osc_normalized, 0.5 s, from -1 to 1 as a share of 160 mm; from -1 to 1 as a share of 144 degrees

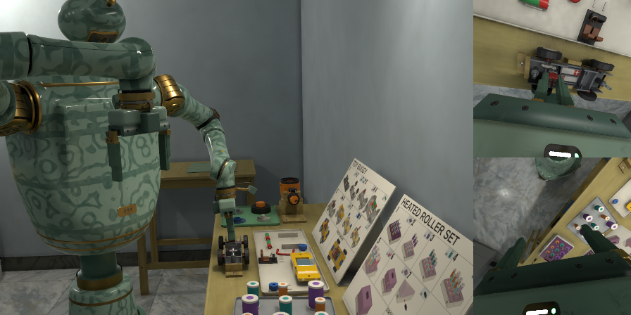R 387 -139 386, 0 0 -100, 0 100 0, 110. L 189 360 65, 14 -3 -99, 63 -77 11, 16. Base. Camera 1130 -748 569, -62 76 -17, 78 63 -4

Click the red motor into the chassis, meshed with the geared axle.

[0.000, 0.000, 0.000, 0.000, 0.000, 0.000, -1.00, 0.029, 0.006, -0.045, 0.011, 0.046, 0.001, 0.84, 0.000, 0.000, 0.000]
